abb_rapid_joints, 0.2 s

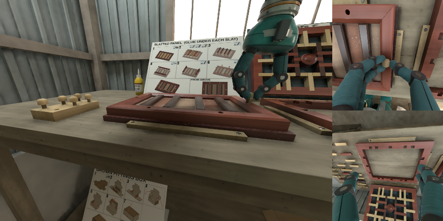R joints 126 117 -60 134 107 -102 -42, 370 -371 202, 29 -17 -94, 2 98 -17, 126, tips 0 -75 146, 12 74 147, -12 74 147. L joints 130 19 -79 69 -81 95 -13, 494 -112 58, 0 8 -100, -2 -100 -8, 7, tips 0 11 145, 12 -13 146, -12 -12 146. Torso joints 350. Base. Head 14 17. Camera 181 23 96, 93 23 -30, 25 -97 0
T_ROB_R: MoveAbsJ [126.2,116.6,-60.2,134.0,107.2,-101.9,-42.2], vmax, fine, tool0;
T_ROB_R: g_MoveTo 126.1;
T_ROB_R: Set_thumb [0.0,-74.9,145.6];
T_ROB_R: Set_index [11.5,73.7,146.7];
T_ROB_R: Set_middle [-11.5,73.7,146.7];
T_ROB_L: MoveAbsJ [129.8,19.2,-78.6,69.1,-80.9,94.8,-13.2], vmax, fine, tool0;
T_ROB_L: g_MoveTo 6.8;
T_ROB_L: Set_thumb [0.0,11.4,144.9];
T_ROB_L: Set_index [11.5,-13.0,146.1];
T_ROB_L: Set_middle [-11.5,-11.9,146.3];
Set_torso [350.0];
Set_base [0.0,0.0,0.0];
Set_head [14.2,17.2];

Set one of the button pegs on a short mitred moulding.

T_ROB_R: Set_index [11.5,73.6,146.8];
T_ROB_R: Set_middle [-11.5,73.6,146.8];
T_ROB_L: MoveAbsJ [129.7,19.2,-78.7,69.2,-81.0,94.7,-13.1], vmax, fine, tool0;
T_ROB_L: g_MoveTo 0.0;
T_ROB_L: Set_thumb [0.0,5.4,141.9];
T_ROB_L: Set_index [11.5,-7.0,144.1];
T_ROB_L: Set_middle [-11.5,-5.9,144.3];
